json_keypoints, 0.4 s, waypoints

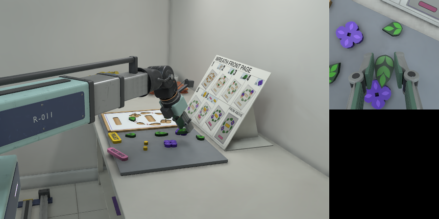R 657 480 74, 50 26 -83, 47 -89 0, 28. Base. Camera 252 -558 476, 29 91 -30, 95 -30 2
{"arm": {"points": [598.0, 448.1, 173.0, 646.3, 500.8, 73.7, 668.6, 458.4, 73.6]}, "base": [0.0, 0.0, 0.000]}

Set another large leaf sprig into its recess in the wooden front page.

{"arm": {"points": [556.9, 608.2, 170.4, 618.7, 645.0, 71.7, 628.1, 600.0, 71.4]}}
